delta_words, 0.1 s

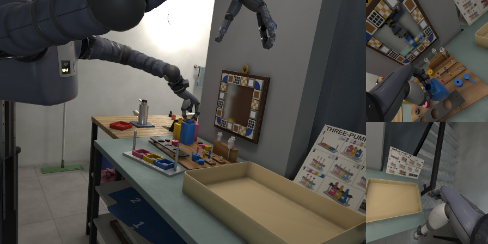R 142 -51 750, 0 100 0, 100 0 -2, 96, tips 15 -12 123, 21 106 124, 4 106 125, -13 107 122, -28 104 102. L 62 278 1293, 0 100 1, -88 0 -47, 16, tips 15 -32 124, 24 -63 125, 5 -63 124, -10 -42 57, -22 -41 51. Base. Camera 456, 3 22 97, 99 -12 0

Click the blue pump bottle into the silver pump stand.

R right 0 L left 10 near 21 cw 10 close 15t502481494i498511496m500509496r499499499l500500500 B500500500
